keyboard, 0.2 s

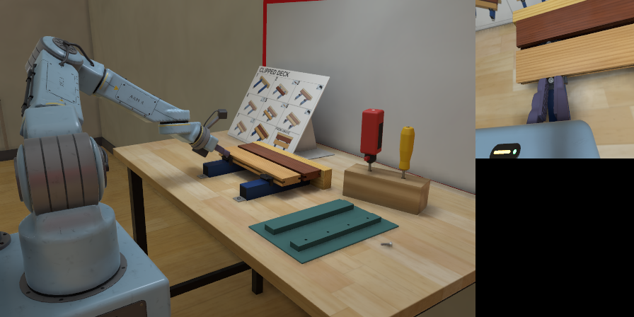R -40 367 1206, 68 58 45, 54 0 -84, 10. Base. Camera 431, 0 31 95, 100 0 0

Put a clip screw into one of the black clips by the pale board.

> z7
